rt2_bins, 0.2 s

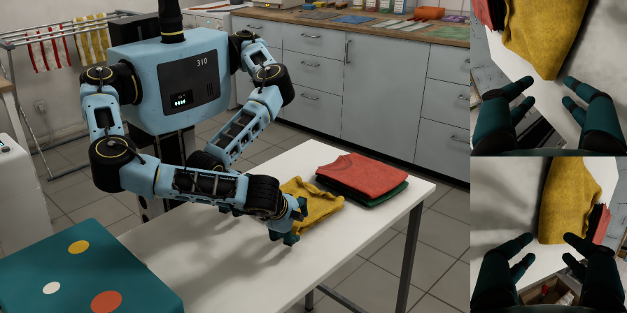R 505 -14 54, -21 63 -75, -24 71 66, 44, tips 19 -30 131, 19 30 131, -19 30 131, -19 -30 131. L 337 -27 54, -21 63 -75, 24 -71 -66, 44, tips 18 30 131, 19 -30 131, -19 -30 131, -19 30 131. Base. Camera 1087 -632 688, -69 55 -47, 64 76 -6

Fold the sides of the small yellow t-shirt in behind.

0 128 130 122 128 128 128 154 128 128 128 128 128 128 128 128 128 128 128 128 128 130 122 128 128 128 155 128 128 128 128 128 128 128 128 128 128 128 128 128 128 128
